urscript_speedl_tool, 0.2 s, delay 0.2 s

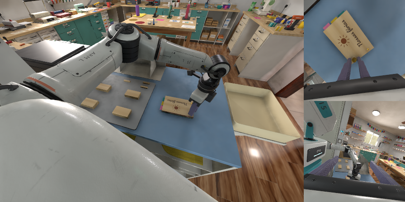R 386 26 92, -82 7 57, 55 -16 82, 128. L 215 441 302, 0 100 0, 71 0 70, 25. Base. Head 34 50. Camera 476, 0 76 65, 100 0 0

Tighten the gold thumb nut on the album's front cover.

speedl(in_tool([0.000, 0.000, 0.000, 0.00, 0.00, 0.00]), a=5) # right
rq_move(0) # right
speedl(in_tool([0.000, 0.000, 0.000, 0.00, 0.00, 0.00]), a=5) # left
rq_move(235) # left
set_base([0.000, 0.000, 0.00])
set_head([0.00, 0.00])
